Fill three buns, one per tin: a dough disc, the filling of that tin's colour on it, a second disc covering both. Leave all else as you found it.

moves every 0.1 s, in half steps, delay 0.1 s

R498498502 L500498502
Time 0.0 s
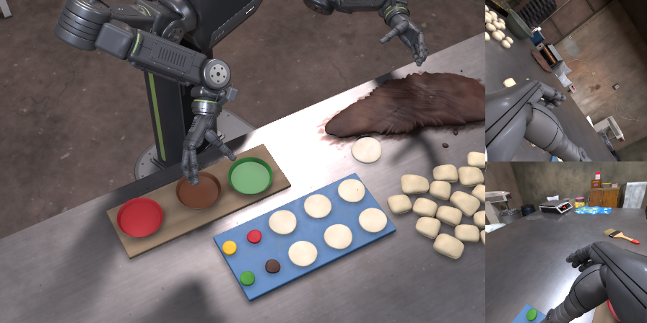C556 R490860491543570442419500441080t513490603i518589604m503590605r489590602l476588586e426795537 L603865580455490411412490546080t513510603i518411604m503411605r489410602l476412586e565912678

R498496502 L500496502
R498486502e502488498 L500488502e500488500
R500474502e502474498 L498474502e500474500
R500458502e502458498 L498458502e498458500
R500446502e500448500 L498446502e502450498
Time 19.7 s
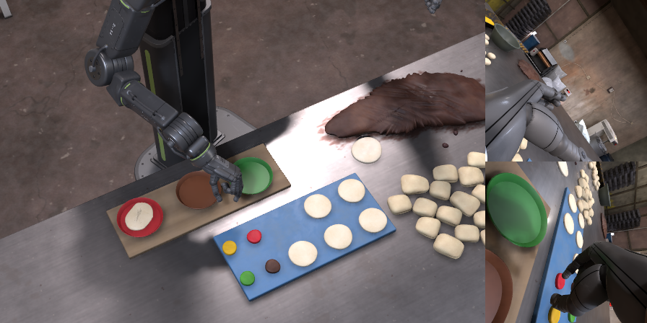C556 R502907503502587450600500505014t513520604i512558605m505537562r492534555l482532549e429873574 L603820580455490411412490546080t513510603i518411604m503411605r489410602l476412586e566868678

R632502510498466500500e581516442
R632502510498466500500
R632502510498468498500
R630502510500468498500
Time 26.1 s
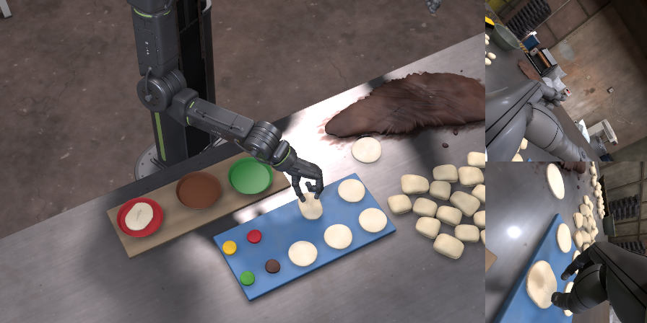C556 R545914506512586450597500523011t512523604i513556606m506537562r492533555l482533549e457876562 L603820580455490411412490546080t513510603i518411604m503411605r489410602l476412586e565868678

hold
hold
R496506500
R496512498
R496522498
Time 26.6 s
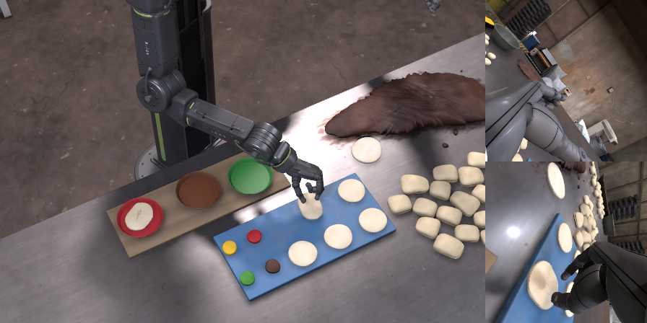C556 R545915506512586450597500523011t512523604i513556606m506537562r492533555l482533549e457876562 L603820580455490411412490546080t513510603i518411604m503411605r489410602l476412586e565868678

R498528498
R498526500
R498518500
hold
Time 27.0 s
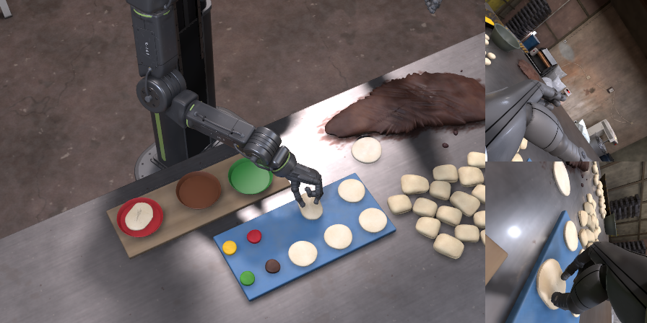C556 R545919506512586450597500523011t512523604i513556606m506537562r492533555l482533549e457876562 L603820580455490411412490546080t513510603i518411604m503411605r489410602l476412586e565868678

R498504502
hold
Rt501500500
hold
hold
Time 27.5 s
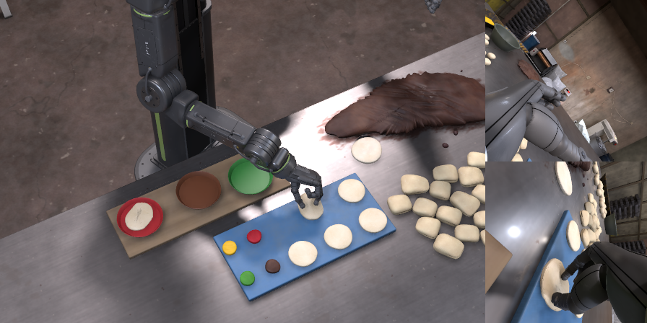C556 R545920506512586450597500523011t512522604i513556606m506537562r492533555l482533549e457876562 L603820580455490411412490546080t513510603i518411604m503411605r489410602l476412586e565868678

R498504500
R498506500t501502501i500497500
R498506500t500504500i500494500
Rt501505500
Rt501506500i501493500
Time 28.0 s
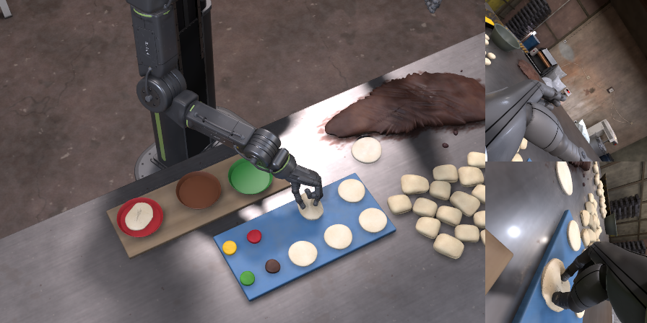C556 R545920506512586450597500523007t511525605i513553606m506537562r492533555l482533549e457876562 L603820581455490411412490546080t513510603i518411604m503411605r489410602l476412586e565868678

hold
Rt501506500
Rt502505499i501493498
Rt502510497i502487496m500500499r500501498l501500499
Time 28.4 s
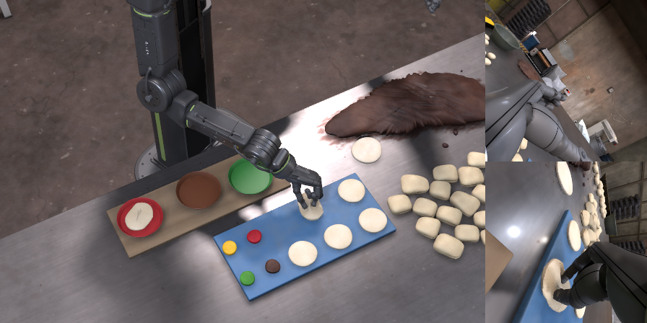C556 R545920506512586450597500523002t511528605i513550606m506537562r492533555l482533549e457876562 L603820581455490411412490546080t513510603i518411604m503411605r489410602l476412586e565868678

Rt503515495i503483494m500500497r500500497l501500498
hold
Rm500500497r500500498l500500498
Rt502511496m500500497r500500498l500500498
Rt502509497i502490496r500500498
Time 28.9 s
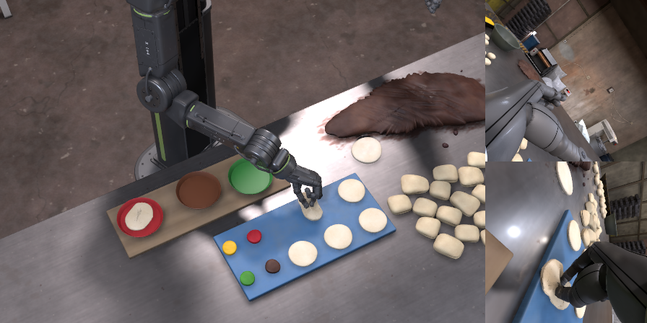C556 R545920506512586450597500523000t511532604i514545605m506537557r492534552l482533546e457876562 L603820581455490411412490546080t513510603i518411604m503411605r489410602l476412586e565868678

Rt502507498i501492497m500500497r500500498l500501498
Rt502506498i501493498r500500498
R498500500t502505498i501494498m500500498l500501498
R498494500r499501499
R496482500
R496462500
